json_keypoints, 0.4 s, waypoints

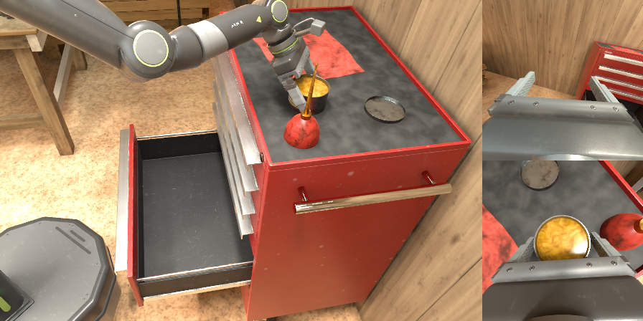R 585 -651 624, 14 -55 -82, -97 -26 0, 110. L 539 298 594, 84 -53 -7, -53 -85 7, 110. Camera -112 -901 1150, 58 36 -73, 56 -83 4
{"right": {"points": [567.3, -584.9, 722.3, 647.4, -634.4, 623.6, 521.8, -667.8, 623.9]}, "left": {"points": [438.1, 362.1, 603.0, 505.1, 243.3, 599.1, 573.6, 353.4, 589.5]}}

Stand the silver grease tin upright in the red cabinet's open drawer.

{"right": {"points": [565.6, -585.1, 722.2, 627.1, -639.7, 623.9, 540.1, -662.8, 623.6]}, "left": {"points": [437.9, 362.0, 602.9, 505.0, 243.2, 599.2, 573.5, 353.3, 589.6]}}
